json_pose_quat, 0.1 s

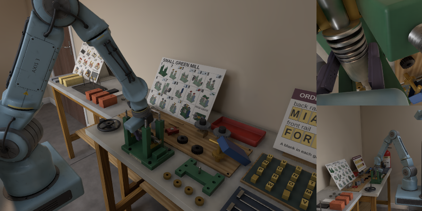R 454 -146 939, 26 2 -96, 96 1 26, 42. Base. Camera 0 -670 1369, 64 64 -42, 71 -71 -1
{"arm": {"position": [0.454, -0.146, 0.939], "rotation": [0.088, 0.696, 0.705, 0.100], "gripper": 0.042}, "base": [0.000, 0.000, 0.000]}

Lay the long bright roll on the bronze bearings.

{"arm": {"position": [0.453, -0.146, 0.940], "rotation": [0.082, 0.697, 0.705, 0.099], "gripper": 0.033}}
